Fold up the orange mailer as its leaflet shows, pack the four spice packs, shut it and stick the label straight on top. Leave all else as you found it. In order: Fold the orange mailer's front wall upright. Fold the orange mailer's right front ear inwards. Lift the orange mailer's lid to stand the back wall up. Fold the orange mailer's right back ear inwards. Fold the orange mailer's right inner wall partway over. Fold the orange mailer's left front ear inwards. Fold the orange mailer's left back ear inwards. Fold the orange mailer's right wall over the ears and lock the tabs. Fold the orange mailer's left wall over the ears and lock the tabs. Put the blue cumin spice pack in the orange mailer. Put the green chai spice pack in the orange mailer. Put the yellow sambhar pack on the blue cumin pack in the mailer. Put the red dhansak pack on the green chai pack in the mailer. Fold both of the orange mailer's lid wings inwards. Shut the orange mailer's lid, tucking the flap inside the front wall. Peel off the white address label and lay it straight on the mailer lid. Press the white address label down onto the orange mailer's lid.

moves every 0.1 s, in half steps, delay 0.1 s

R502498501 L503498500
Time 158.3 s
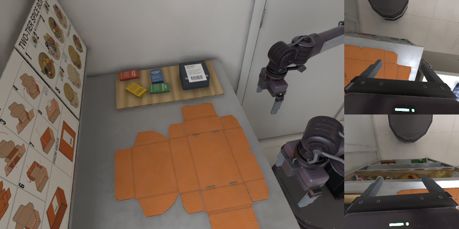C549 R583677416500600500521500402110e664626457 L573662325500600500521500402110e653617348

B503503499
L502498501 B511511497
B522522495
B532531493
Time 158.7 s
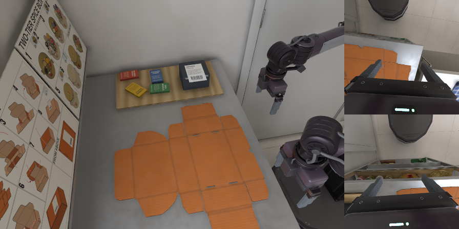C549 R580677413500600499520499402110e660626451 L570661322500600499520499402110e648617342

B538537491
B540539491
B538537491
B533532492
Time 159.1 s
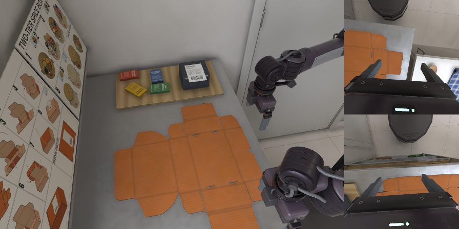C549 R565677394500600500518500402110e648626432 L553663303501600500518500402110e633617324

R511498509 B524524494
B514514496
hold
hold
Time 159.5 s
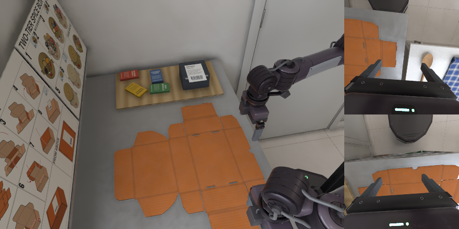C549 R560677387500600500516500401110e644626425 L546663297500600500517500401110e627618317

hold
hold
hold
hold
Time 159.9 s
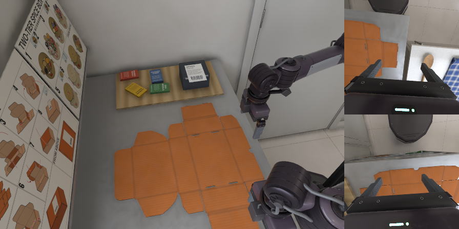C549 R561677389500600500516500401110e644626425 L547662298500600500516500401110e627617316

hold
hold
hold
hold
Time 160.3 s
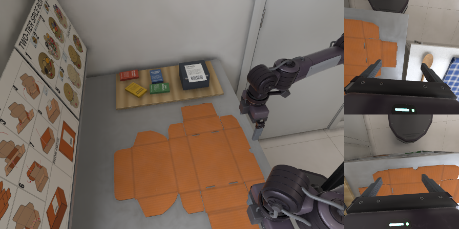C549 R561677388500600500516500401110e644626425 L547662297500600500517500401110e627617316

hold
L496496502
L489490506499502504500
L481480513498506509500
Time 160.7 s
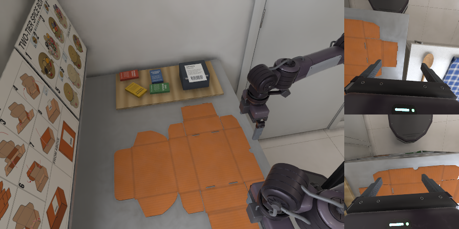C549 R560677388500600500516500401110e644626425 L546662298500600500516500401110e627617316

L472472520496508510500
L462464528494510513500
L455458535494512516500
L449450543494514519500
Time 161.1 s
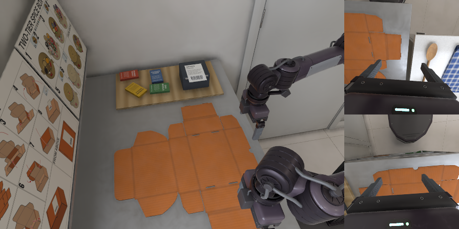C549 R561677388500600500516500401110e644626425 L538656303491600497510497401110e625616315

L445444553494518522500
L446440562493520523500
L448436569492522525500e467478487
L451432577492524525500e464474487
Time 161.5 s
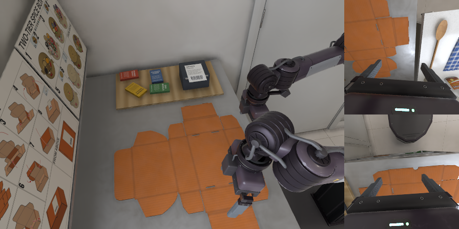C549 R560677388500600500516500401110e644626425 L524641317472596493494491401110e619612313

L457432588492526525500e465472488
L465434594492530525500e465472485
L474438599493532523500e466470484
L483440605493532523500e465466482
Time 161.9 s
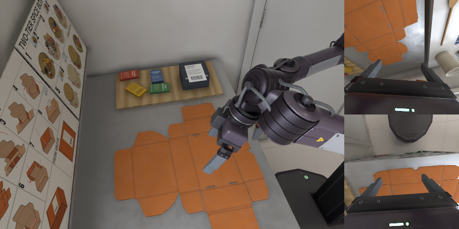C549 R560677388500600500516500401110e644626425 L515627338453588495475482405110e612607311

L490440608494534524500e462462480
L497442609499536523500e460456476
L506440612504538522500e460448467
L516438615510542519500e458440463
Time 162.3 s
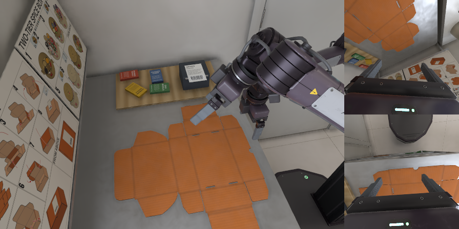C549 R560677388500600500516500401110e644626425 L514615362439578508455473415110e604598306

L528442613514544515500e461434460
L542450604518544510500e465430455
L555460589517542505500e470428455
L567472572514542496500e476428458
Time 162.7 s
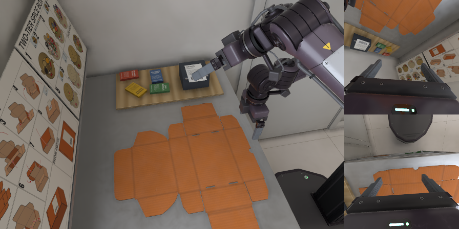C549 R560677388500600500516500401110e644626425 L522605385439571536432477431110e596583297

L576484559512542489500e482428460
L583498541509540484500e488428460
L589508523506536478500e492426461
L592516504503534476500e497426460
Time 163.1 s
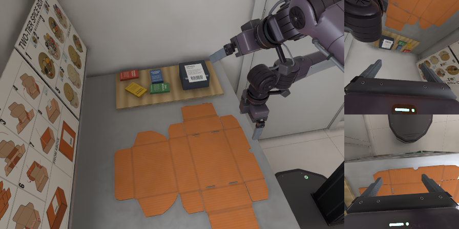C549 R560677388500600500516500401110e644626425 L537604394458573553415487450110e593571291

L594522487500532470500e502432464
L593526473495528466500e505432470
L592528462492524466500e508434473
L590530449487520467500e510432480
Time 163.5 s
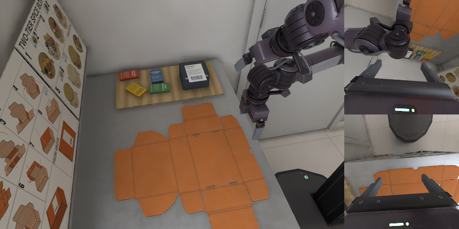C549 R560677388500600500516500401110e644626425 L557610391488581558405507469110e593555283

L582534437478518467500e507436492
L565538432473514473500e503438508
L538546432467510487500e499438523
L510552434459508501500e490450545
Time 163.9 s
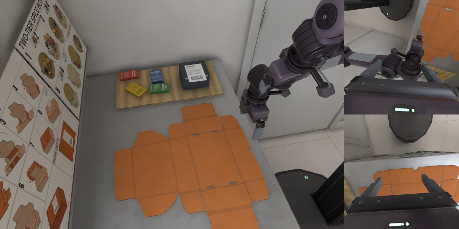C549 R561677388500600500516500401110e644626425 L572619376511590543405523477110e595541280

L486546443457508513500e486462552
L473536455463508518500e486472555
L469524465470508519500
L473516471476508519500
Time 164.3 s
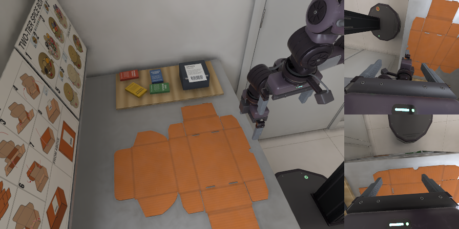C549 R560677388500600500516500401110e644626425 L568629365504599514403507478110e593532290

L479510476481508515500
L483506483484506512500
L488502487489504509500
L494500495495502506500
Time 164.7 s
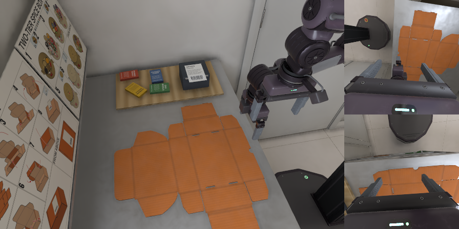C549 R561677388500600500516500401110e644626425 L563631360494600500402494483110e592529298

hold
hold
hold
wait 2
L506498500
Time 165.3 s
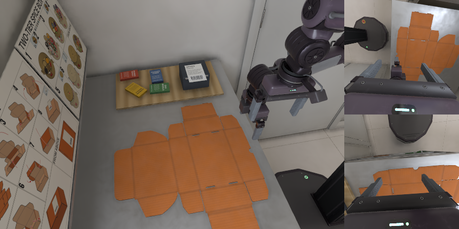C549 R560677388500600500516500401110e644626425 L562631360493600499402492483110e592529298

hold
L504498498
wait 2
R501498498
R497498497500500503500
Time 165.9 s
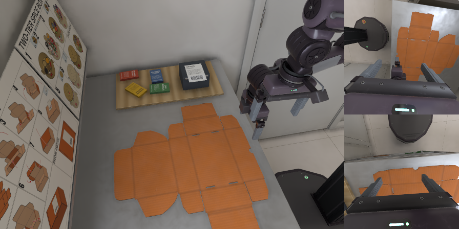C549 R560677388500600500516500401110e644626425 L563631360493600499402492484110e592529298

R484494494500500506500
R467488489501500511500
R449482482500500518500
R433476473499502526500
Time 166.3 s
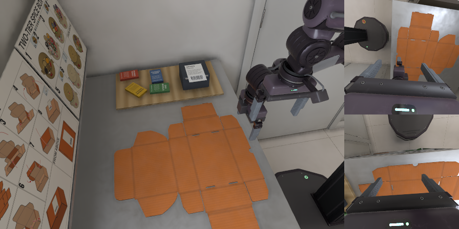C549 R555675386494600500516501401110e639626426 L563631360493600499402492483110e592529298

R417468467498502533500
R405458459495500536500e440492511
R398448453491500540500e431488514
R393440446487498542500e426482515
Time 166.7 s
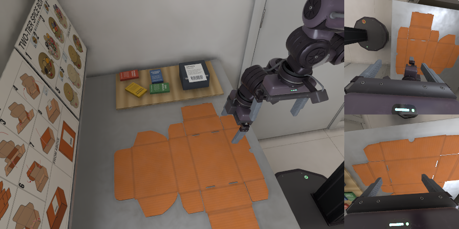C549 R538669380473596499515503401110e630625428 L563631360493600499402492483110e592529298

R390430440484498542500e420474515
R394422436481496542500e418468518
R403416428476490540500e416460520
R418414415471482536500e418452518
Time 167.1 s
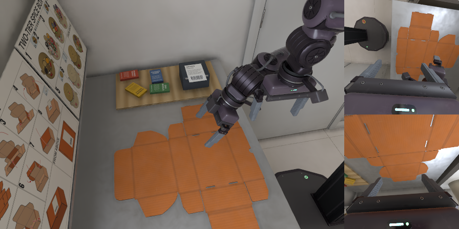C549 R511653365442580486517495402110e609617433 L563631360493600499402492483110e592529298

R441418397468474530500e419444514
R473430383466466521500e421440511
R504446384468460509500e427436508
R525464399473458497500e432432507
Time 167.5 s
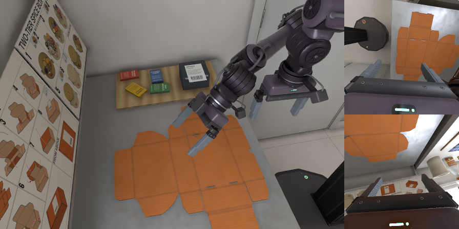C549 R500637342434561456540478411110e592604436 L563631360493600499402493483110e592529298

R538480424477458487500e437428505
R542494455483462477500e444426506
R543502485491468468500e451424505
R540506512496476462500e458424506
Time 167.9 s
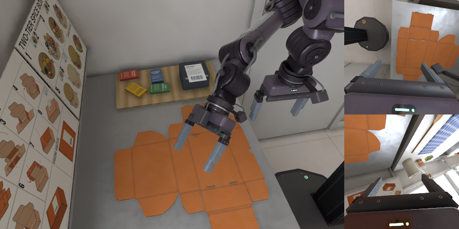C549 R506633328454558433558462428110e583593437 L563631360493600499402492483110e592529298

R537506530499484456500e463426505
R533504545504490453500e469430499
R529498552507496453500e476432500
R525494557508502454500e482438500
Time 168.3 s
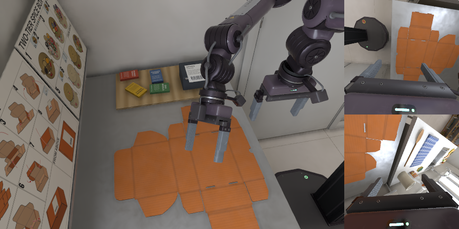C549 R514635335486568428549442435110e574574441 L563631360493600499402492483110e592529298

R521490558509506457500e486448498
R515484556509508463500e487452497
R513484549508510467500e490460496
R511484539508510473500e491466492
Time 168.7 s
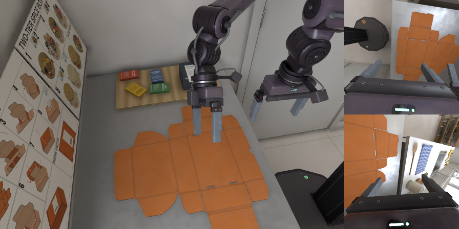C549 R517633346502573432529434430110e572565442 L563631360493600499402492483110e592529298

R509486532507508480500e494478492
R506488521505506486500e494482489
R505494510e496490489
R504496501
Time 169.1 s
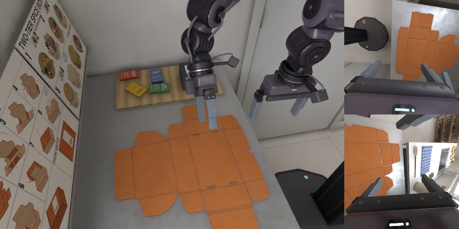C549 R518630354511575435513434426110e571559443 L563631360493600499402492484110e592529298

hold
hold
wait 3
R507498498
hold
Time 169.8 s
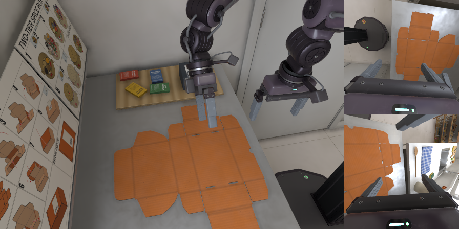C549 R518630354511575435513434426110e571559443 L563631360493600499402493483110e592529298

R505498497
hold
R504498498
hold
R503504500e496506489 L503506497e499510502
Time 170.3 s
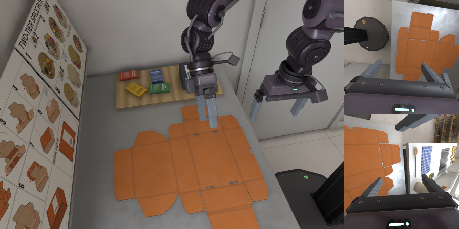C549 R518630354511575435513434426110e572559443 L563631360493600499402493484110e592529298

R504516498e496518489 L503516497e499522502
R504528498e496530489 L503528500e500534503
R504536498e496540489 L503536500e499542504
R503544500e498542487 L501544498e496546505
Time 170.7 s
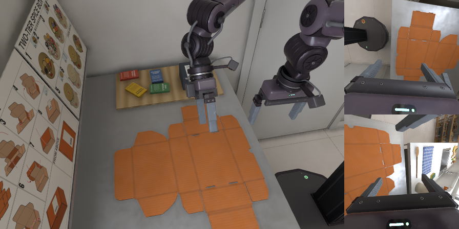C549 R518636354511575435513434426110e571566443 L563637360493600499402493484110e592535298

R503542500e498538487 L501542498500500500500e496542505
R504534498e496534489 L504536498e499536504
R504532498e496534489 L504532498e500536503
R504532498e498534490 L504532498e499538502
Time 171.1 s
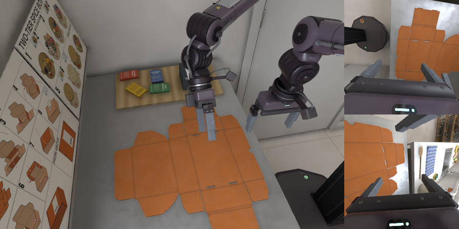C549 R518645354511575435513434426110e571574443 L563646360493600499402493484110e591543298

R504528498e498532490 L504530498e500536500
R503530500e498532490 L503530497e499536502
R503528500e498532490 L501528498e500534503
R504534498e496536489 L503534500e500536503
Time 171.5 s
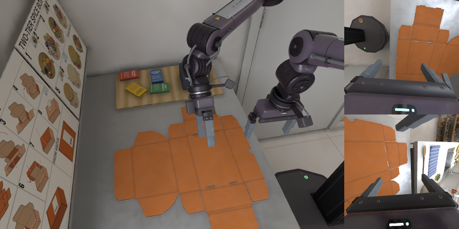C549 R518651354511575435513434426110e572579443 L563652360493600499402493484110e591549298

R504536498e496536489 L504536498e500540503
R504534498e498536490 L504536498e499540502
R503530500e498534490 L501532498e499538502
R503532500e498534490 L501532498e500536503
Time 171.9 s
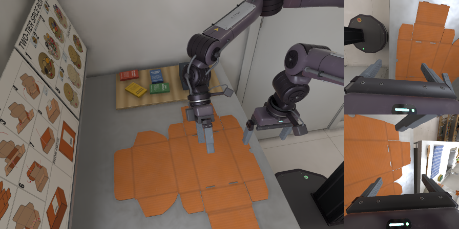C549 R518659354511575435513434426110e571587443 L563660360493600499402493484110e591557298

R504534498e498538490 L504534498e500538503
R504536498e498538490 L504536498e499540502
R503534500e498536490 L501534498e499538502
R503530500e498534490 L501532498e500536503
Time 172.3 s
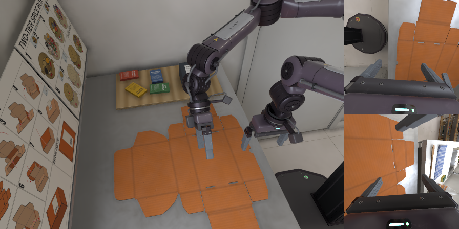C549 R518668354511575435513434426110e571597443 L563669360493600499402493483110e591566298

R504532498e498534490 L503532500e500536503
R504532498e498534490 L504532498e499538502
R504530498e498532490 L504530498e500536500
R503522500e497530492 L501522498e502530501
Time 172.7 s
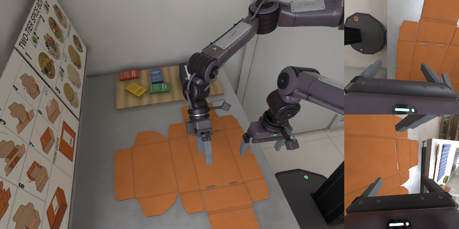C549 R518675354511575435513434426110e571604443 L563677360493600499402493484110e591574298

R503510500e498520493 L501510498e502520501
hold
hold
hold
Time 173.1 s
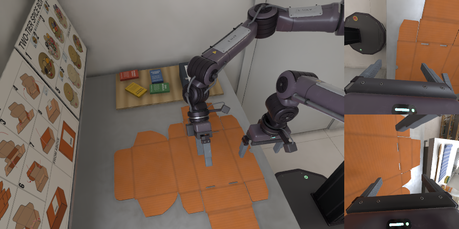C549 R518676354511575435513434426110e571607443 L563678360493600499402493484110e592576298

hold
R504502498500500500460 L501502498500500500460
R504512498500500500460 L503514500500500500460
R503524500500500500460 L504524498500500500460
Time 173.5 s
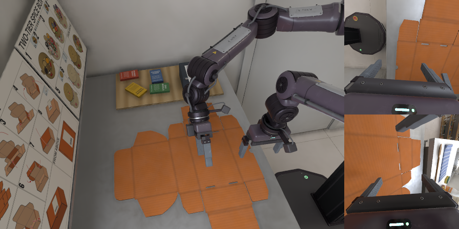C549 R519678354511575435513434426110e572607443 L563679360493600499402493483110e591577298

R503530500 L503530497
R504530498500500500460 L501530498500500500460
R504530498500500500460 L501530498500500500460
R503524500500500500460 L503526497
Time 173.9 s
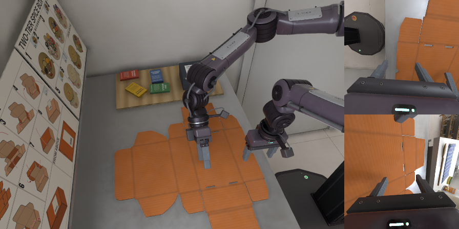C549 R518684354511575435512434426072e572610442 L563685360493600499402493484069e590580299

R503514500500500500460 L504514498
R503504500500500500460
R504498498502500501460
R504498498502500501469
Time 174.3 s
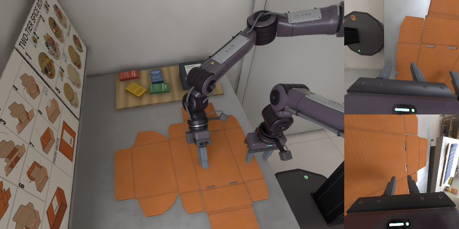C549 R518687354511575435512434426024e572611441 L563688360493600499402493483050e590582300

hold
hold
hold
hold
R500514503 L500504500
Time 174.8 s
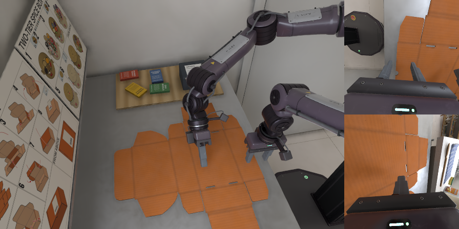C549 R518687354511576435513435426000e572611441 L563688360493600499402493484050e590582300

R496532507 L499510502
R496536507 L500516503
R499528504 L499518504500498500500
R502524501 L499516504
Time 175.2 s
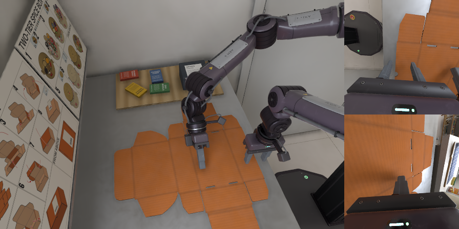C549 R517694355511576435513434426000e572614438 L562691360493600499402493483050e589584301

R503520500500500500500 L499514502
R503520500 L499512502
R504526501 L499510502
R504526501
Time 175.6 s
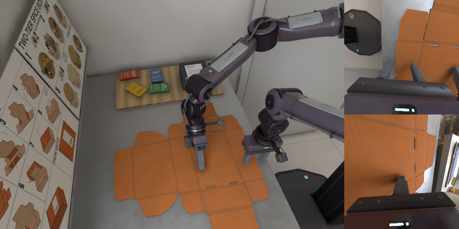C549 R517695355511575434513433427000e572615437 L562694361493600498402493483050e589586302

R504526501 L497502497
hold
hold
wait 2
L497500497
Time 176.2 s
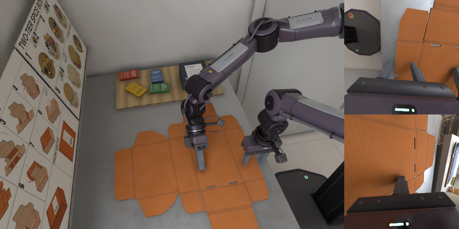C549 R517696355511574434513433427000e572616436 L562694361493600498402493483050e588587303

L495500496
hold
hold
hold
L500506500
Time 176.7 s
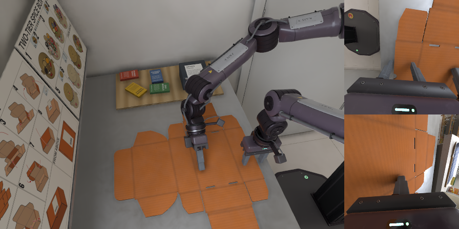C549 R517696355511574434513433427000e572616436 L561694361493600498402493483050e588587303

L500512500
L500512497e499504507
L498510496e500500503
L493506496
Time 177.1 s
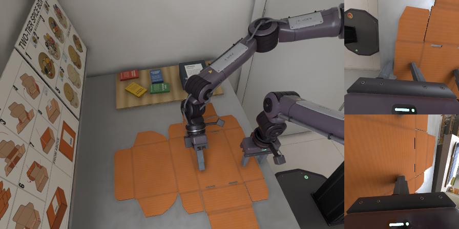C549 R517695355511574434513433427000e572616436 L561697361493600498402493483050e588588303

L487504497
L481504494
L481504494
L484502494
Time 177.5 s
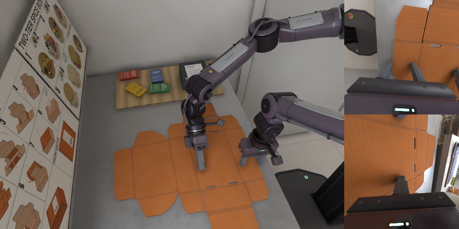C549 R517695355511574434513433427000e572616436 L560697361495600499402494483052e588588304

L484502494
R506526500
hold
hold
L486498495
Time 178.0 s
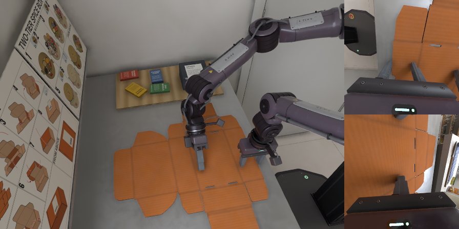C549 R517695355511574434513433427000e572616436 L559697361495600499402495483052e588588304

L486494495499498507500
L487488497
L487482497499500507500
L486476495499500510500
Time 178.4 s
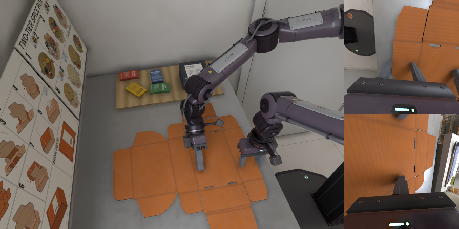C549 R516695355511574434513433427000e572616436 L559696361494600498402494483051e588588304

L483470495498498511500
L478466494498498511500
L473462495499498513474
L461460493499498513500
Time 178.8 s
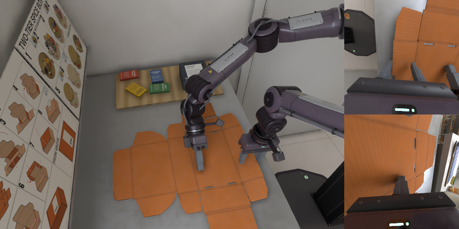C549 R516695355510574434513433427000e572616436 L558690360489599497402489484052e589584303

L453462490498498511500
R498500499500500500510 L498500499500500500500
R498502499500500500505
hold
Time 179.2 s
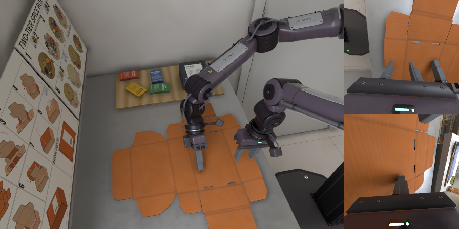C549 R516695355510574433514433427000e572616436 L554685360486599497402486484035e590581302

hold
hold
L503500500500500500525
L501500498
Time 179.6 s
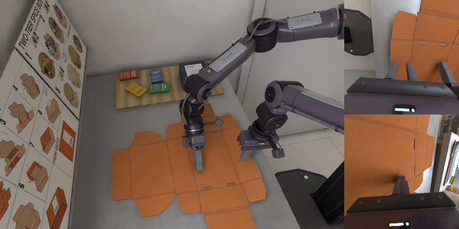C549 R515695355510574433514432428000e572616437 L555686360487599497402486484026e590582302

hold
hold
hold
hold
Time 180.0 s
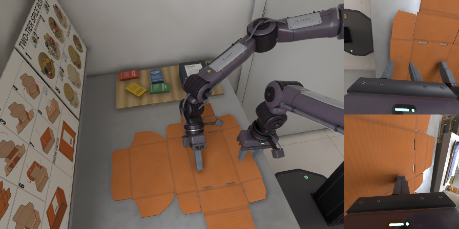C549 R515695355510574433514432428000e572616437 L555686360487599497402486484051e590582302

L503500500
R506510500504500498500 L513504501500500503500
R504516501 L527510503500500506500
R504522501507500498500 L526520501
